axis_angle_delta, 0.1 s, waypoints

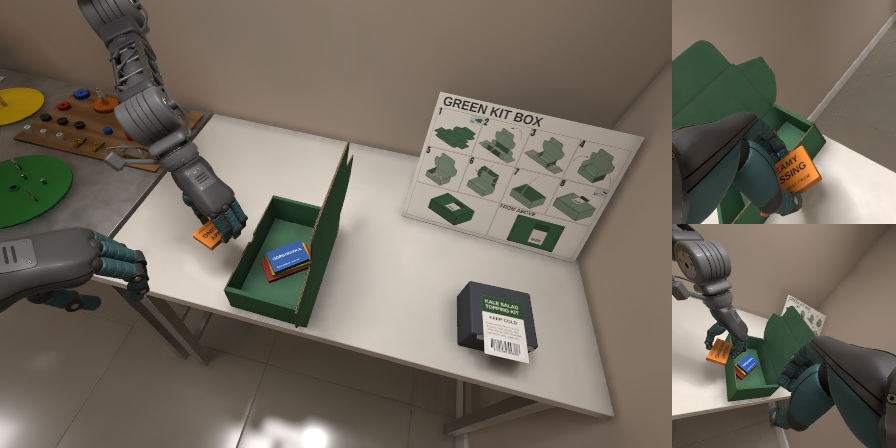R 433 -209 1088, 11 13 -99, 62 76 17, 30, tips 15 24 125, 21 69 125, 4 70 125, -12 70 121. L 424 5 925, 0 1 -100, -93 37 0, 45, tips 15 -14 124, 21 -74 126, 4 -74 125, -13 -74 122. Base. Camera 706 -321 1455, -9 60 -79, 97 24 7

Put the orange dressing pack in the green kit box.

right position: 0.0 0.0 0.0; rotation: 0.04 0.20 0.98 0.5; gripper: 2.9; thumb: 0.0 0.0 0.0; index: 0.0 0.0 0.1; middle: 0.0 0.0 -0.1; ring: 0.0 0.0 0.0
left position: 8.8 1.6 -0.3; rotation: -0.01 0.02 -1.00 19.8; gripper: 3.0; thumb: 0.0 -1.2 -0.1; index: 0.0 0.8 -0.1; middle: 0.0 0.4 -0.1; ring: 0.0 0.1 0.0
